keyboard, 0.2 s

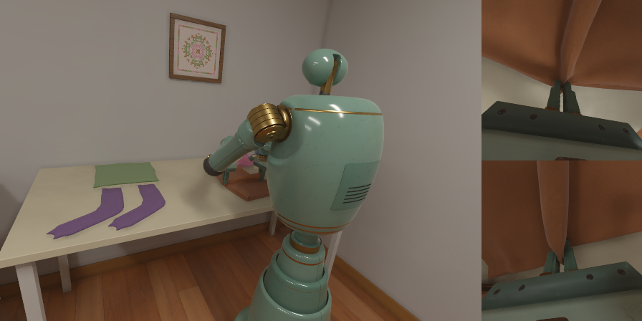R 180 547 1350, 0 100 -1, -63 0 78, 8. L -27 530 1228, -1 100 1, 53 2 -85, 7. Base. Camera 564, 3 31 95, 99 -11 0

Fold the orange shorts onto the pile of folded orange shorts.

R> r3 x2 L> r4 x2
